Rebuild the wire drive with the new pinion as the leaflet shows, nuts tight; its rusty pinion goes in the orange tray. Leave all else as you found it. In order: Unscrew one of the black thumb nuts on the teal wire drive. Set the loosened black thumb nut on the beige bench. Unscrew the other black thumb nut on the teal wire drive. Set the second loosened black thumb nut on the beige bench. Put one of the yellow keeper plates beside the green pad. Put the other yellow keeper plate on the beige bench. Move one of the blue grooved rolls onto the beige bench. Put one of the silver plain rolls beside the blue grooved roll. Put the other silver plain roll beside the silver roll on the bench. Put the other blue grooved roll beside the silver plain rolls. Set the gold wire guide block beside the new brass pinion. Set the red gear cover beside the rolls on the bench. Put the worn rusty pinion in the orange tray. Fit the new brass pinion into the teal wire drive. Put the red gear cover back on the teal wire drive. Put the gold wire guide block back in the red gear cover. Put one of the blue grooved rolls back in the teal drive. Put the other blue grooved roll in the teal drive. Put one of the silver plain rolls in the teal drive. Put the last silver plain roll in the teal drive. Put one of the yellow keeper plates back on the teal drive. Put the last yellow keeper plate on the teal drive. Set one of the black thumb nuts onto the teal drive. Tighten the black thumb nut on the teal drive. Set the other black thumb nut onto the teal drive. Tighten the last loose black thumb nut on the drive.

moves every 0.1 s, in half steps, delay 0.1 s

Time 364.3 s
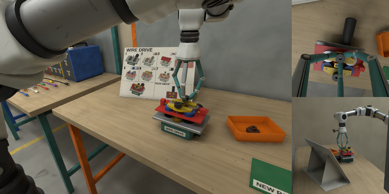C525 R534565383500600500549500413022t500483699i515508699m485509699e515482296

R496496499500636500500
R496496501500638500500
R496496501500638500500e497490503
R496496501500638500500
R496496499500638498500
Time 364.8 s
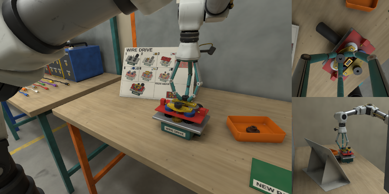C525 R534565383500600500446500416022t500483699i515508699m485509699e514478297

R496496501500638498500
R496496501500638498500e496488507
R498496501500638500500i481492493m515488494
R498496500502630500500
R498496501500590500500
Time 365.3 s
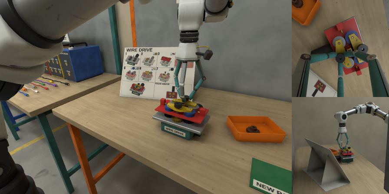C525 R534565383500600500400500509022t500483699i515508699m485509699e512474298

hold
R496498499500512500500i480494493m513486494
R496496499
Ri479495493
R498496500500506500500
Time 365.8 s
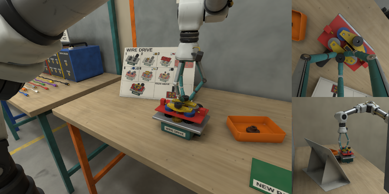C525 R534565383500600500407500537022t500482699i516507699m486509699e511472298

R498496500500540500500
R498496500500570500500
R496496499500562500500i479496493m512485494e499496504
R496496501500534500500
hold
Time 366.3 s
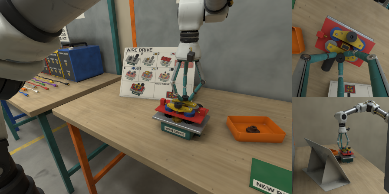C525 R534565383500600500424500565022t500482699i516507699m486509699e511470299

hold
hold
R496496499500538498500i478497493m511484494
R496496499500568498500
R496496499500562500500
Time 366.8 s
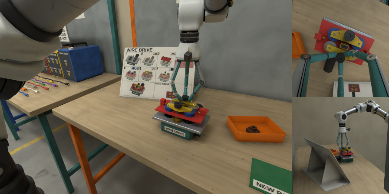C525 R534565383500600500434500575022t500482699i516507699m486509699e510470299

R498496500500532500500i477498492m511482493
hold
R496496499i476500492m510481493
hold
Rt500509497i482500495m509489496
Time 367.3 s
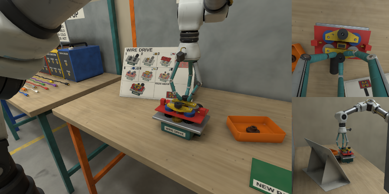C525 R534565383500600500450500587022t500482699i516506699m486510699e510468300

Rt500503499i494500499m503495499
R496494499t500499500i501500500m499500500
Rt500499500i501501500
R496494499t500499500i501502500m498500500
R496486499t500498500i501502500m498500500
R496474499i502501500
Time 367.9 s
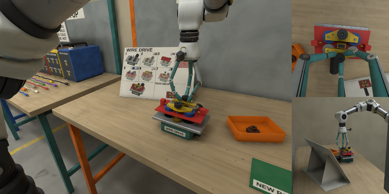C525 R534565383500600500450500587027t500480699i518507700m484511699e509468299

R497462497500496500500t500492500i507505500m493503500
R496452491500490500500t500487500i511508500m488506500e498502483
R493442476500480500500t500483501i514510500m484508500
R491432459500470500500t500483501i514510500m484508500
R486422445500462500500t500483500i514509500m484508500
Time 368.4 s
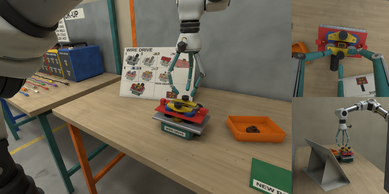C525 R534557381500600500446500584055t500465699i530516700m472517700e508467296

R485420439498458500500i510507500m489506500
R484422437498456500500
R486426437498456500500t500499500
R485434439498458500500
R486444445498462500500e495530458
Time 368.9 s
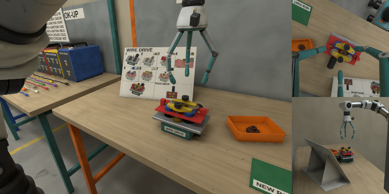C525 R531539368501600501422500562090t500448699i544526700m456525700e505469281

R487464458498472501500
R492482471498482501500
R495494485498490500500
hold
hold
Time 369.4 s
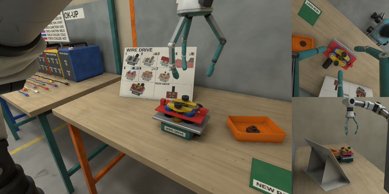C525 R530532359500600500410500544090t500448699i544526700m456525700e504474274

hold
hold
hold
hold
hold
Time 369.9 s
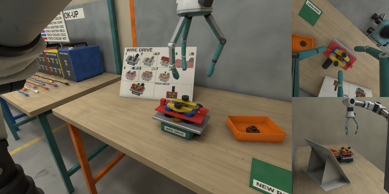C525 R530532358501600500410501544090t500448699i544526700m456525700e504474274

hold
hold
hold
hold
hold
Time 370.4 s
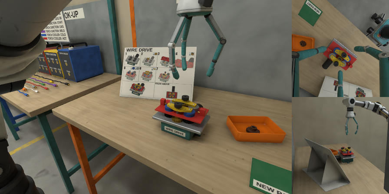C525 R530532358501600500410501544090t500448699i544526700m456525700e504474274

done
